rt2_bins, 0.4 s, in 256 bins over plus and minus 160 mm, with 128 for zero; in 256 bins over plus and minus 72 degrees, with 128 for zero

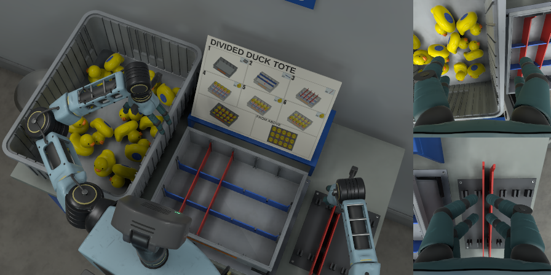R 527 -319 111, 19 3 -98, 14 -99 0, 12, tips 18 -14 131, 19 14 131, -19 14 132, -19 -14 131. L 410 290 255, 0 0 -100, 0 -100 0, 112, tips 19 66 131, 19 -66 131, -19 -66 131, -19 66 131. Base. Camera -103 -261 1699, 34 23 -91, 53 -85 -1

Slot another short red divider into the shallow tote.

0 88 123 106 126 141 128 229 128 128 128 128 128 128 128 128 128 128 128 128 128 128 128 128 128 128 0 128 128 128 128 128 128 128 128 128 128 128 128 128 128 128
